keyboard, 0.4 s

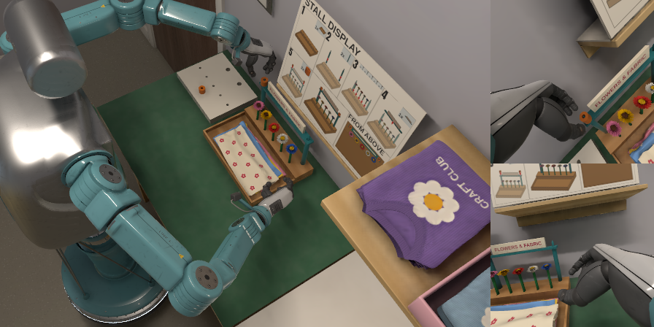R 116 1265 681, 2 55 84, 95 -26 15, 22, tips 15 21 124, 16 72 125, 6 43 74. L 65 1156 1017, 2 100 -5, -92 0 -40, 30, tips 15 -24 124, 21 -69 125, 4 -69 125. Base. Camera 1399, 1 86 51, 100 -2 0

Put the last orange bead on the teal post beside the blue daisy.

R> a55 f2 w53 e10 j7 L> a32 r10 s1 k7 e5 l2
